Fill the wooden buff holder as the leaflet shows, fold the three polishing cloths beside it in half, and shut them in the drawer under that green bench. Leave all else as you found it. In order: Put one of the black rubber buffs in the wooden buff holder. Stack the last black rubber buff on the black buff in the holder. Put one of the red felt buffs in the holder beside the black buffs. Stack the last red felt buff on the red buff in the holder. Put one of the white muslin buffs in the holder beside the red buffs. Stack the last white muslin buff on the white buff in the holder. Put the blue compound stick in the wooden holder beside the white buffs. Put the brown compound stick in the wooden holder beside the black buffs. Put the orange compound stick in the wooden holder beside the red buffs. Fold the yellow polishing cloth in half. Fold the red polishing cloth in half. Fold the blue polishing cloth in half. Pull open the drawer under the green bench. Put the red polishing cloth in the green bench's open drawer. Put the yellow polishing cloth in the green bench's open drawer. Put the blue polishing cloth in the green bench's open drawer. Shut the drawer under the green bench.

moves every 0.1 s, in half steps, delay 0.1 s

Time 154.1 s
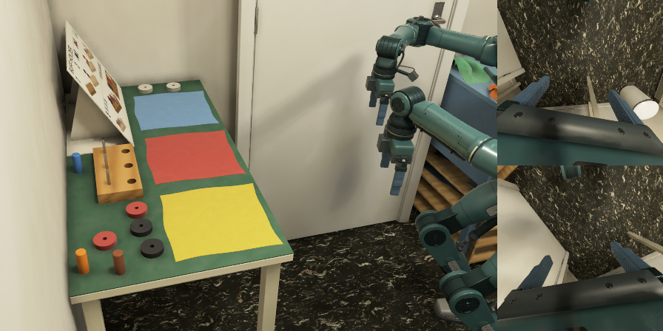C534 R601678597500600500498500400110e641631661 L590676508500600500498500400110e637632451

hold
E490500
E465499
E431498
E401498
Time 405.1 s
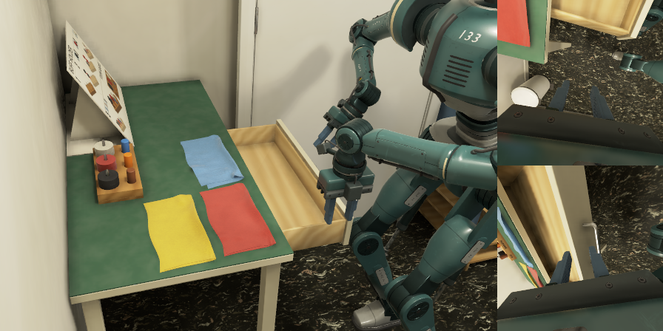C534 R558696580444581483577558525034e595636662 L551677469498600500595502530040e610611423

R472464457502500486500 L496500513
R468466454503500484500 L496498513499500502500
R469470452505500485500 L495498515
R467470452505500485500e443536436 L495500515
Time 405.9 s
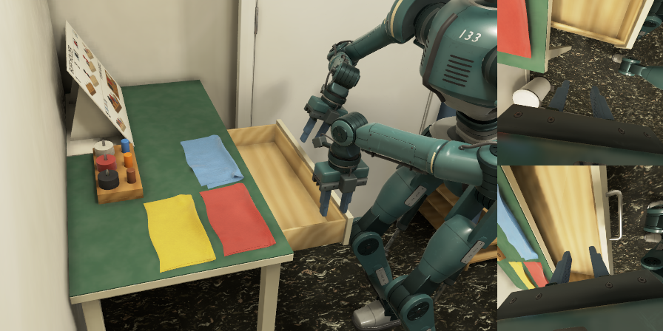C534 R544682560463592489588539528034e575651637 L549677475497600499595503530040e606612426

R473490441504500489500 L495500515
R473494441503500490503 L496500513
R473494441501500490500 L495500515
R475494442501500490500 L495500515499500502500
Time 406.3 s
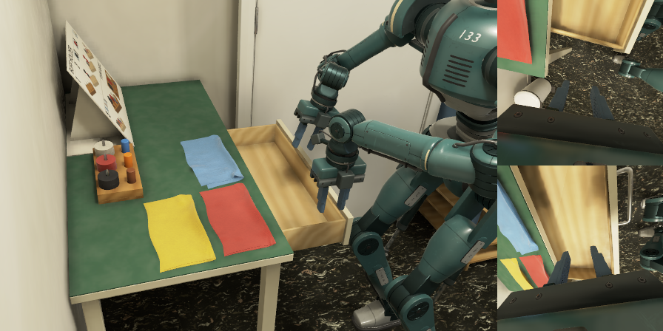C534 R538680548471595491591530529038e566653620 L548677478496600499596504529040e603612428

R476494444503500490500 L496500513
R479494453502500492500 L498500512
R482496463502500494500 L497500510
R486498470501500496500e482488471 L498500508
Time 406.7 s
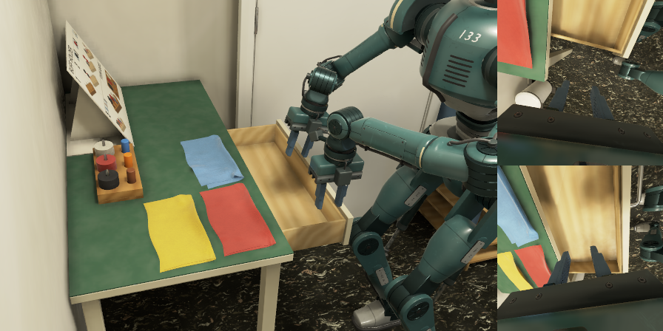C534 R534679537478597493593523529038e561652608 L548677481495600499595505529040e602612429

R490498478501500496500e483484482 L499500504
R492496485e484484491 L499500502
R496498492e490488497 L499500502
R499500497
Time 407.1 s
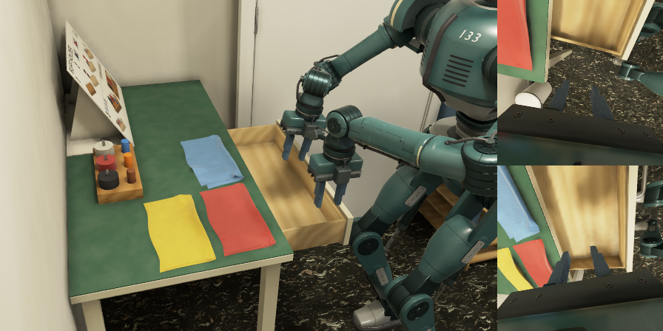C534 R532678532480598494593521529038e558649605 L547677482495600499595505529040e601612429

hold
hold
B502500500
B507500500
B513499500
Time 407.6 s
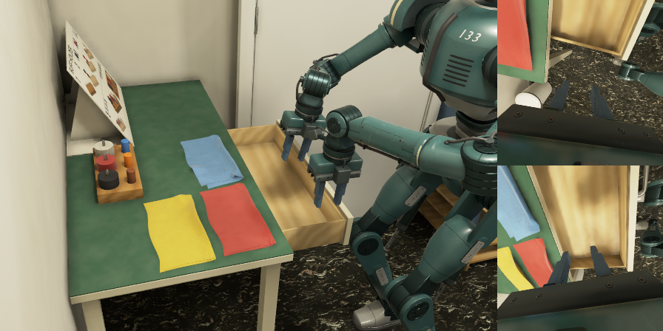C534 R531678532480598494593521529038e557649605 L547677482495600499595505529040e600612429

B514499500
hold
hold
B500500500
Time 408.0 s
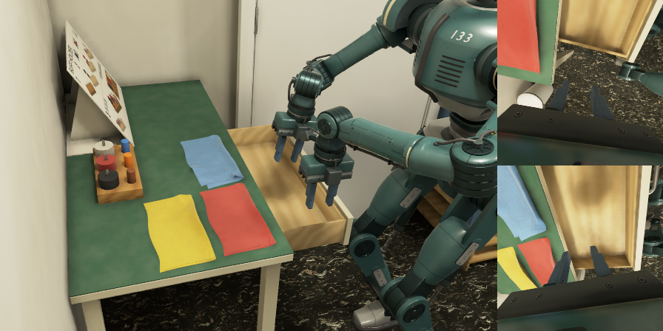C534 R526679531480598494593521529038e553649604 L542677481496600499595505529040e597612428

B502500499
B504500499
B505500500
B506500500
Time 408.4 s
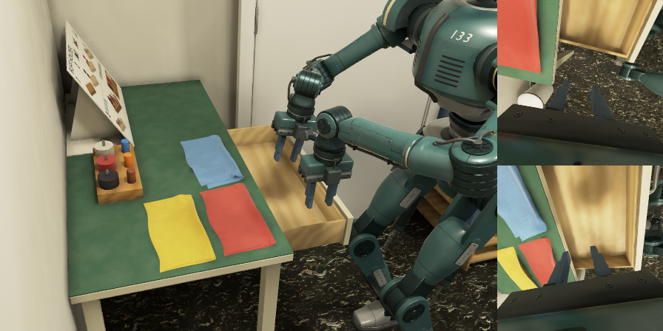C534 R526678531480598494593521529038e552649604 L541677481495600499596505529040e595612428

B507500500
B508499500
B508499500
B509500500
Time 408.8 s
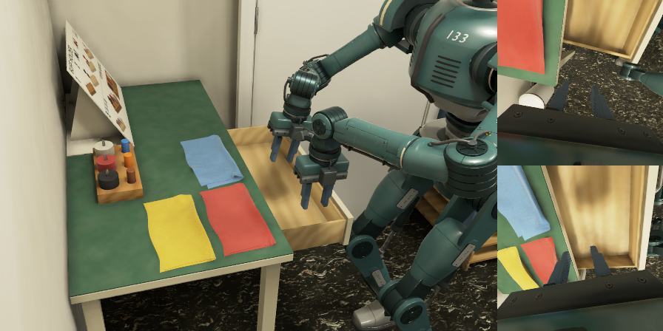C534 R523678530480598494593521529038e549649603 L538677480495600499596505529040e592612427

B509500500
B510500500
B510499499
B511499499
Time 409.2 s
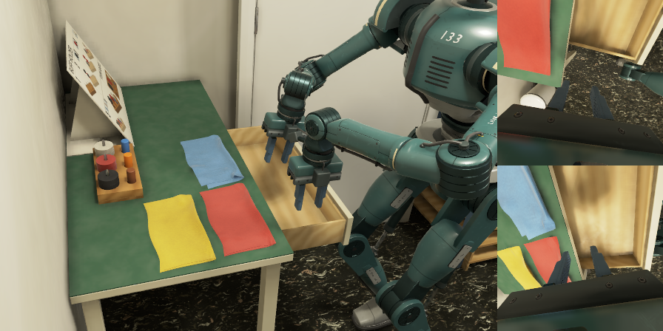C534 R519678529480598494593521529038e545649602 L535677479495600499596505529040e588612426

B511499500
B511500500
B511500500
B511500500
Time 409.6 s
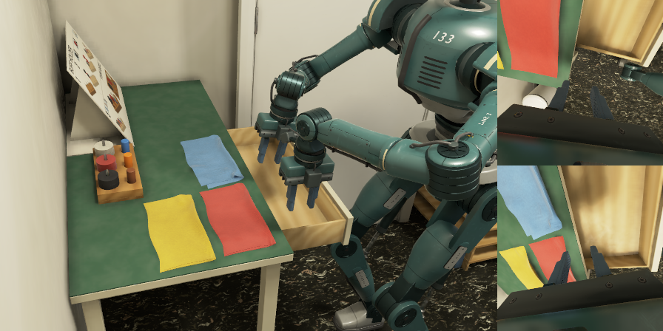C534 R514678528480598494593521529038e540649601 L530677478495600499596505529040e583612425

B510499500
B509499500
B509499500
B509500500
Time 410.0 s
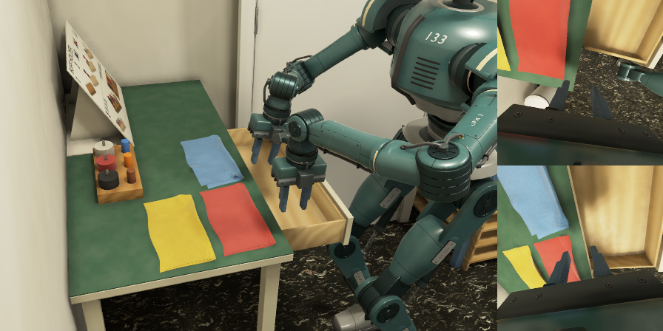C534 R510678527480598494593521529038e536649600 L526677477495600499596505529040e579612424

B509500499
B508500499
B507500500
B506500500
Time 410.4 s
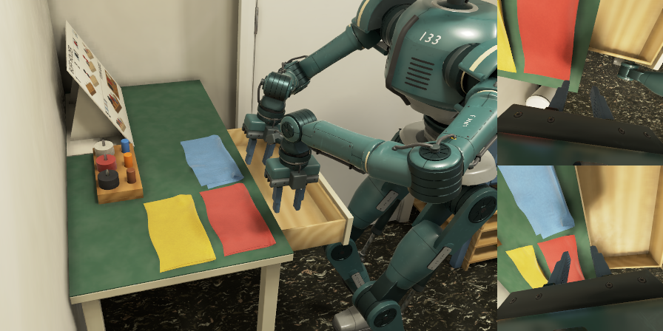C534 R507678526480598494593521529038e533649599 L522677476495600499596505529040e576612423

B505499500
B504499500
B504500500
hold
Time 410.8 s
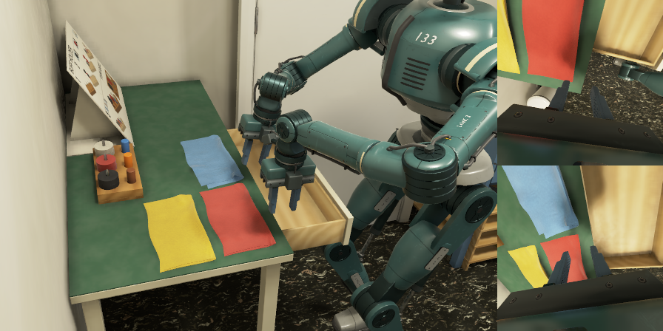C534 R504678526480598494593521529038e531649598 L520677476495600499596505529040e574612423

hold
hold
B501500500
B502500500
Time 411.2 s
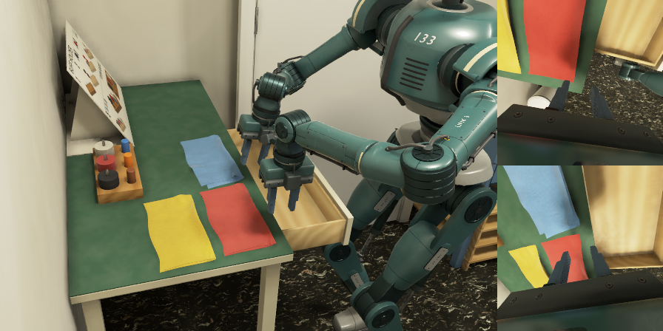C534 R504678526480598494593521529038e531649598 L520677475495600499596505529040e573612422

B503500500
B504499500
B505499500
B505500500
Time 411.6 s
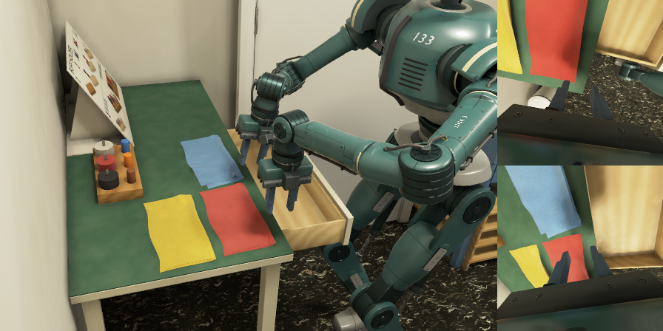C534 R503678525480598494593521529038e529649598 L518677475495600499596505529040e572612422

B505500500
B505500500
B505500500
B504500500
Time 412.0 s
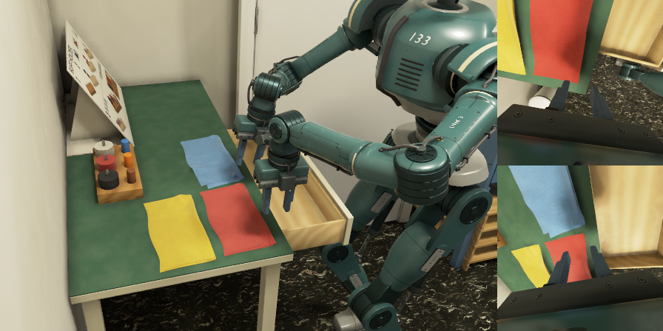C534 R501678525480598494593521529038e527649597 L516677474495600499596505529040e570612421

B503500500
B502500500
B502500500
hold
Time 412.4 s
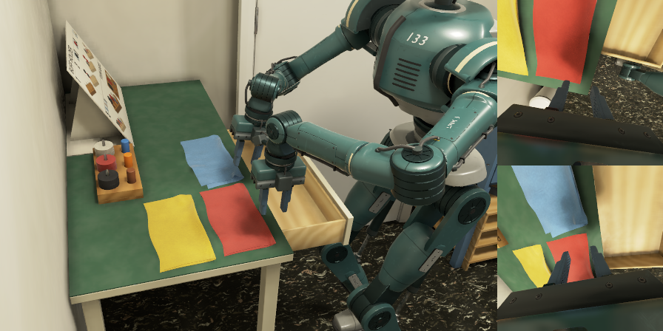C534 R499678524480598494593521529038e526649597 L515677474495600499596505529040e569612421

hold
hold
R501504498501500498500 L499504502
R500508494502500494500 L497510501
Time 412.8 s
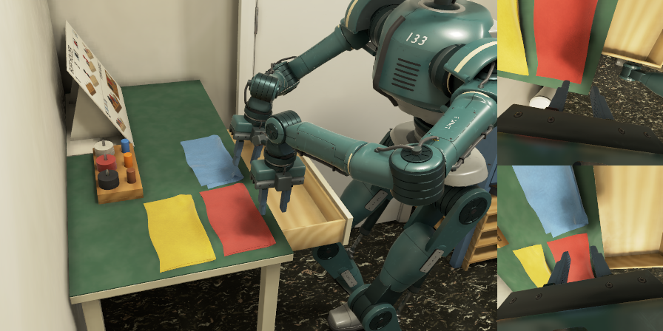C534 R499679524480598494594520529038e526649597 L515677474495600499596505529040e568612421

R502512488502500492500 L497516501
R502514486503500490500 L497520503
R503518484504500487500 L496524505500498500500
R502524482505500485500 L494530505
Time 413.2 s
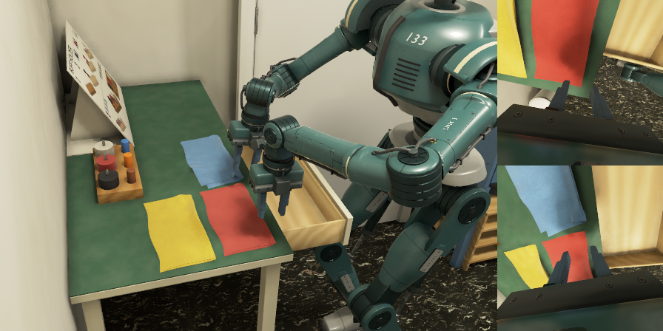C534 R500682521488599496595512529038e526649592 L514682475495600499595505529040e568614422

R502532482504498487500 L495536503
R500538485502498492500 L497538501
R500536492501500496500 L499536502
R501532498 L499530502499500502500
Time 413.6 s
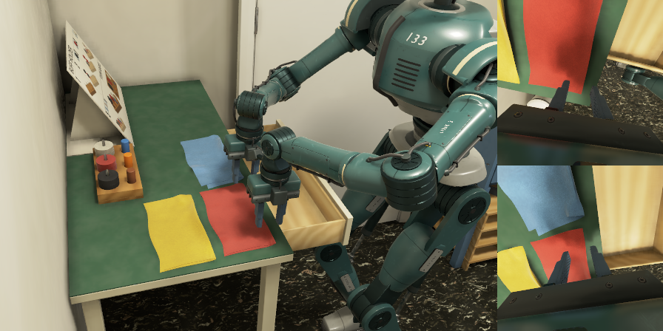C534 R500689518495600499595505530038e526650588 L513689475495600499595505530040e567618424

R500524500 L500524500
R500520500 L500518500
R500514500 L500514500
R500508500 L500510500
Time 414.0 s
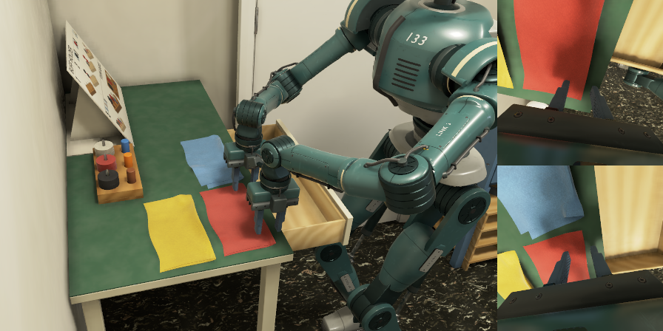C534 R500694518495600499595505530038e528652588 L513694475495600498595505530040e567620425

R500504500
hold
hold
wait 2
R500504500 L500502500
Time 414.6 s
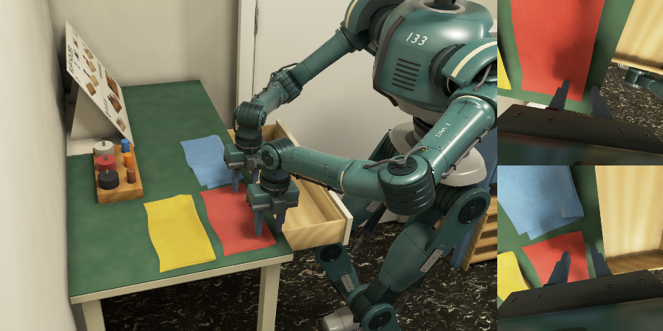C534 R500694518495600499595505530038e528652589 L513694475495600498595505530040e567621425

R500508500 L500508500
R500514500 L500514500
R498514499 L500514500
R498512499 L500512500
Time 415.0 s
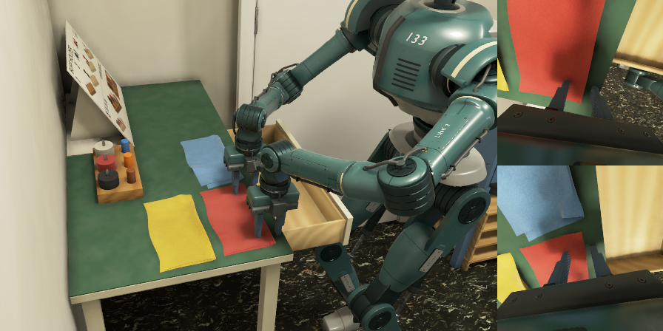C534 R500697518495600499595505530038e528652589 L513697475495600498595505530040e567622425

R500508500 L500508500
R500510500 L500508500
R500508500
hold
L500506500
hold
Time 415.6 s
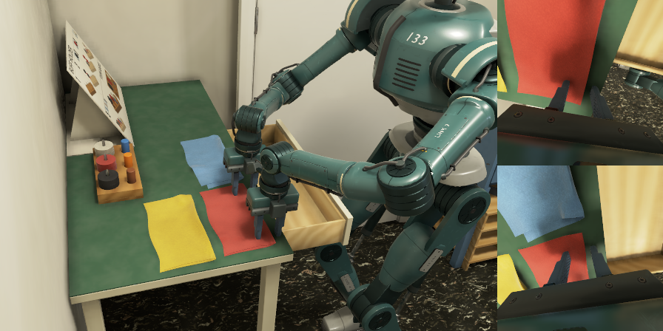C534 R500697518495600499595505530038e528652588 L513697475495600498595505530040e567622426

hold
R498506499 L498506499
L496506499
R496506499499500502496 L494506498500500500494
R494506498 L492504498
R489506496499502502495 L490504497499500502494
R489506496 L492504498
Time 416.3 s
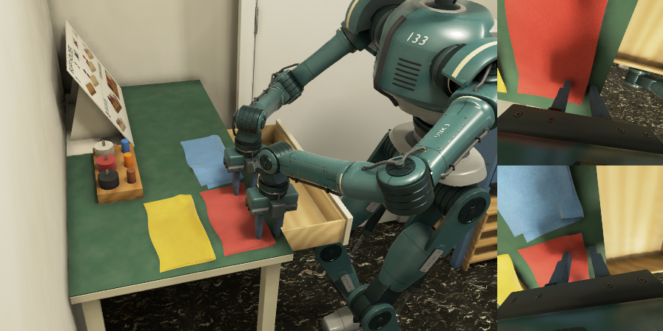C534 R500697518496600499595504530031e528652588 L513697475496600498595505530031e567622426

R489504496499500502495 L492506498499500502495
L490506497
R492506498499500502496 L490504497502500501495
R492506500
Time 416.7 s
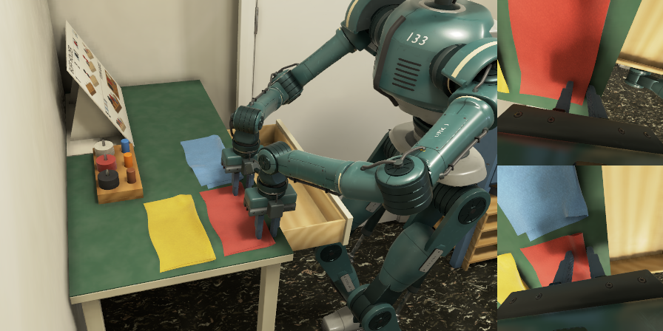C534 R498697518495600499595505530023e528652587 L512697475495600498595505530023e566622426

R492506500500502500494 L494506498500500500495
R490506499 L493506496
R490506499500500500496 L492506493499500502495
R486506498 L489506495
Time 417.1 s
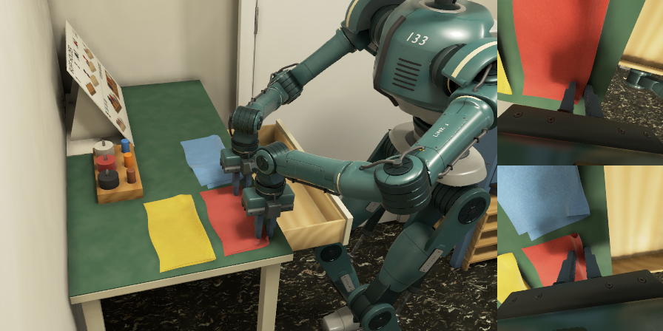C534 R497697517496600499595505530015e527651587 L510697475495600499595505529013e566622427

R487506500499500502494 L493506496500498500495
L495506496
R493506502500500500496 L497506497500500500497
hold
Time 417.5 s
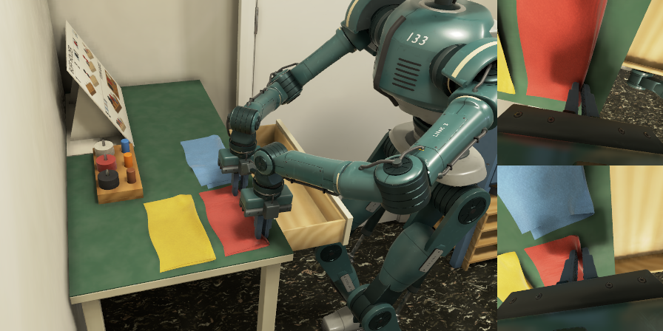C534 R496697517495600498595505530008e527651586 L509697474494600499595506530004e566622427

R495508503500502500497 L499508497498500499497
hold
R497508503502500501497 L497506497
hold
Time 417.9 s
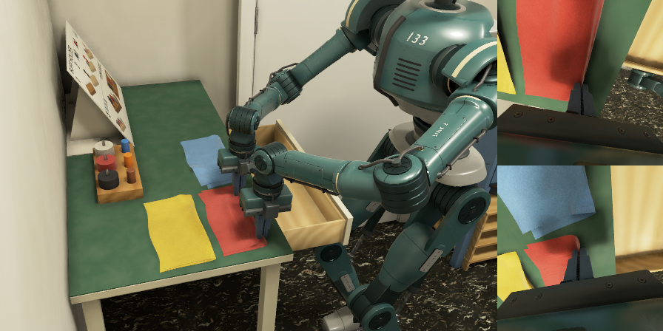C534 R496697517495600498595505530002e527651586 L509697474495600498595506530002e565622427

hold
L499506497
hold
hold
R497506503
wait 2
R497502503 L497502497
R495496503 L497496497
R495488503 L497486497
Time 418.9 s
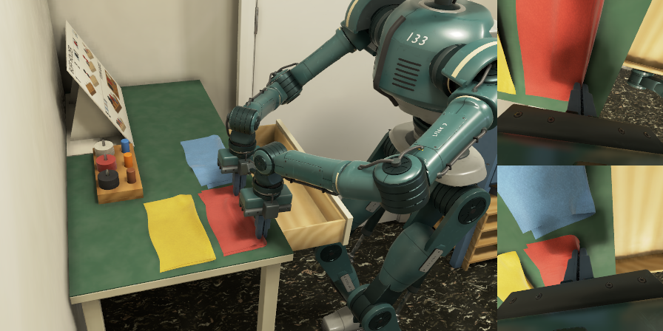C534 R496697517495600498595505531002e527651586 L509697474495600498595506530002e565622427

R496478501 L499478497501500498500
R496472501 L497472497
R494466500 L495468496
R494460500500502500500 L495460496
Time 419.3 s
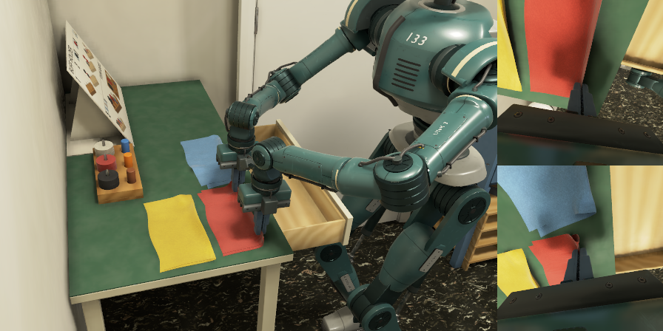C534 R495692517495600498595505530002e525649586 L508692474495600499595505530002e565619426

R494456500 L495456496
R496452501 L496454499
R495452503e481474500 L496454501
R498452506e474466509 L497454503
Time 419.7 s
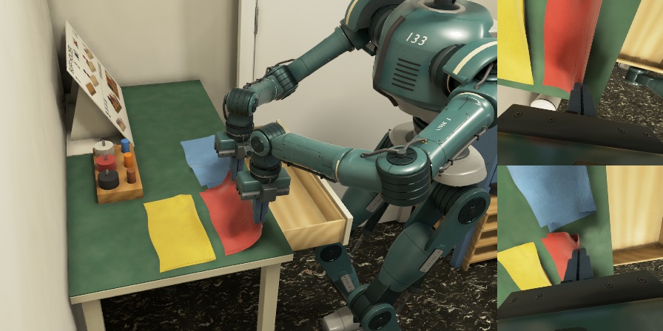C534 R494682516495600498595505529002e522645585 L507682474495600499595505530002e565614425

R499454510e472462514 L500454506
R502456515e475462519 L503456511
R505456518e478462524 L505456516
R508464528e482466532 L509466524
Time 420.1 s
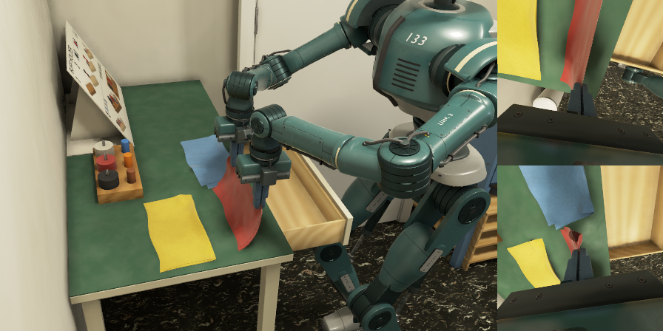C534 R494672519495600498595505529002e517637589 L507672476495600499595505530002e564610425

R512472535e486470539 L513472531
R515482540e489472547 L515482538
R518490543e495474551 L518492541
R517498545e498476554 L518498541
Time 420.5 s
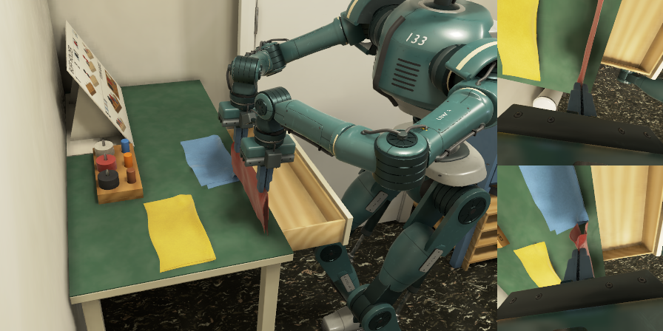C534 R497667526495600498595505529002e515631599 L510667483495600499595505530002e561609428

R519500548e500474554 L520500544
R519500546e502474553 L520502544
R519500546e507482550 L520502544
R517500547 L520502544
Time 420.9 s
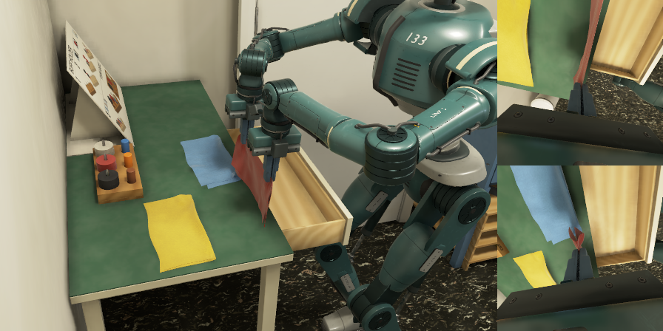C534 R501667535495600498595506530002e515627610 L514667493495600499595505530002e558609432

R519502548 L520502544
R519502546 L520502544
R518500543 L520502542
R517500541 L518502537
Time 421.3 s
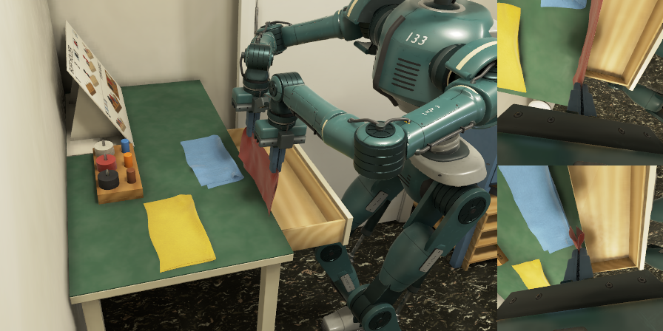C534 R505667545495600498595505530002e519626620 L518666502495600499595505530002e554610437

R514500536 L513502531
R510502528 L511502524
R508502521 L509502519
R505502516 L508502513
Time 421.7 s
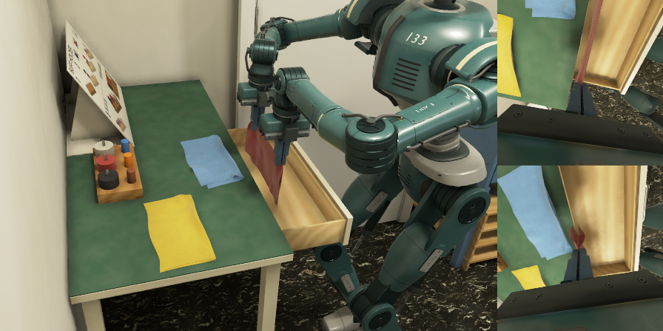C534 R507667551495600498595505530002e522625625 L520666508495600499595505530002e552610441

R505500512 L505502510
R502500507
hold
hold
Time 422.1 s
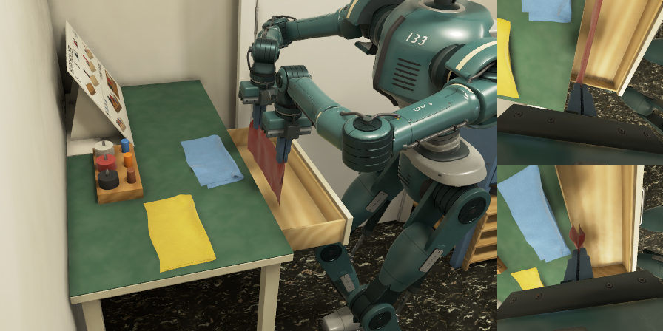C534 R508667553495600498595505530002e522625627 L521666510495600499595505530002e552610442

hold
hold
hold
hold
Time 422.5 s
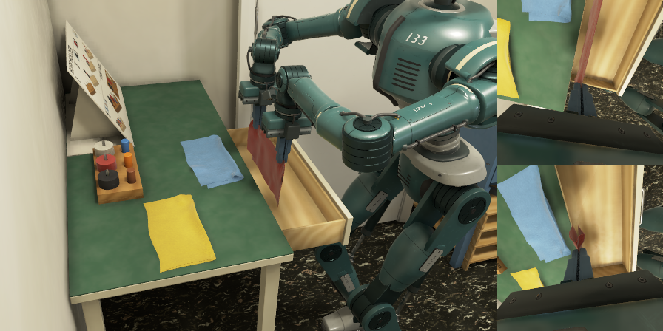C534 R508667553495600498595505530002e522625627 L521666510495600499595505530002e552610442

hold
R499506502 L501506498
R499510502 L501512498
R499518502 L501518498
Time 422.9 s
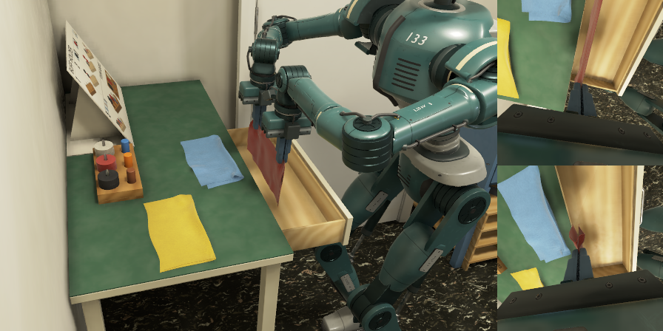C534 R508667553495600498595505530002e523625627 L521667510495600499595505530002e552611442

R499522502 L502524501
R499528502 L502530501
R497534501 L501536498
R498542499 L501542498
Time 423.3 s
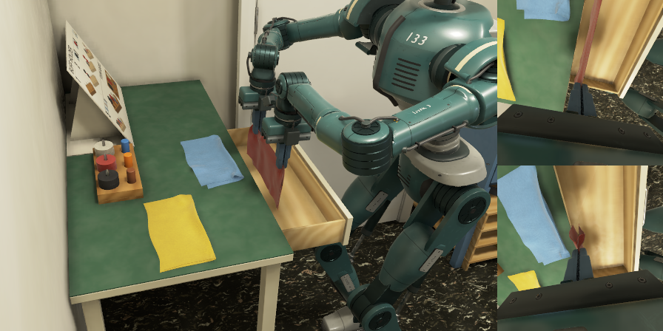C534 R508672553495600498595505530002e524627627 L521672510495600499595505530002e552614442

R499546502 L500546500
R499548502 L502548501
R499548502501500503500 L502548501
R500548500 L503550499
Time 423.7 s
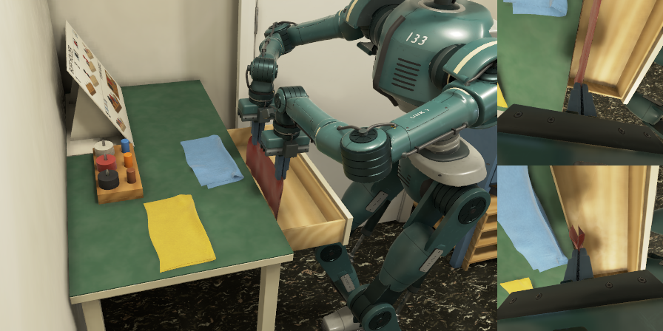C534 R508682553495600498595505530002e526631627 L521682510495600499595505530002e553619443

R499548502 L502550501
R499540502 L502542501
R499534502 L500536500
R500528500 L502530501
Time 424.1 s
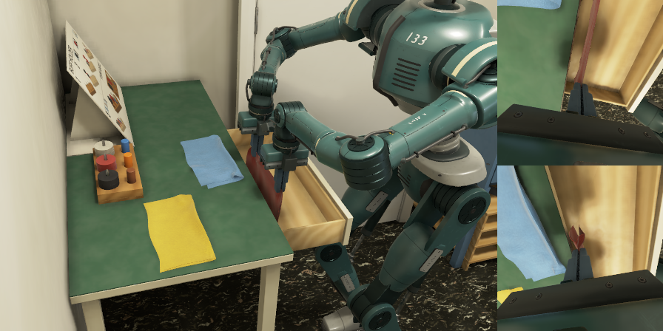C534 R508691553495600499595506530002e527634627 L521691510495600499595505530002e554623444

R500524500 L500524500
R499516502 L501516498
R499510502 L503510499
L503506499
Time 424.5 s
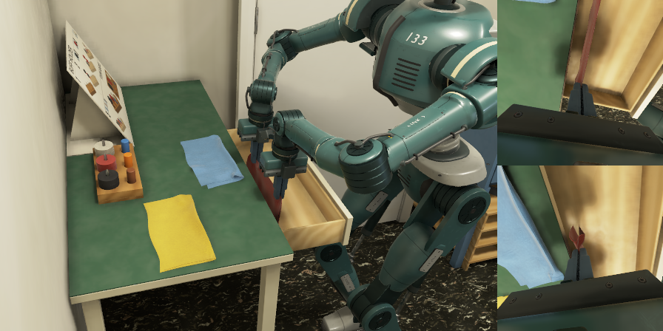C534 R508695553495600499595506530002e528635627 L521695510495600499595505530002e554625445

R500502500
hold
hold
hold
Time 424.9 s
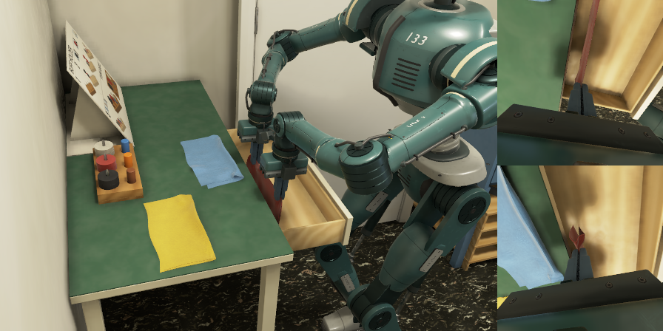C534 R508696553494600499595506530002e528635626 L521696510495600499595505530002e554625445

hold
R501502503 L502504501
R503506503 L504506501
R508510502 L508510502
R511512504 L510512503
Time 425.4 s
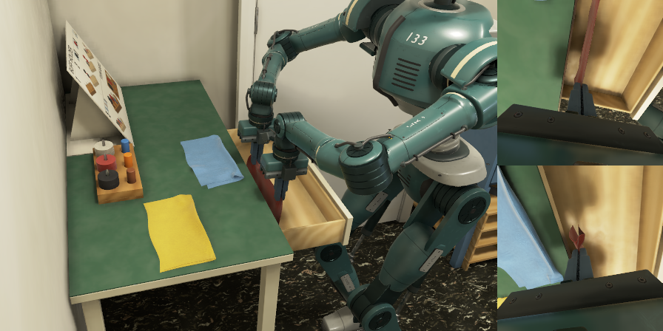C534 R508696553494600499595506530002e528636627 L522697511495600499595505530002e554626445

R515516507 L513514504
R517518507 L517516505500498500500
R519520506 L521520507
R523522507 L521522507
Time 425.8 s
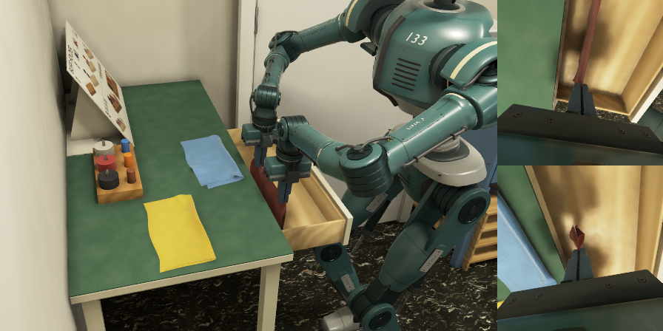C534 R512700554494600499595506530002e530637628 L525700512495600499595505531002e555628445

R525524508 L523522507
R525522508 L525522508
R525522508 L527522508
R525522508 L527522508
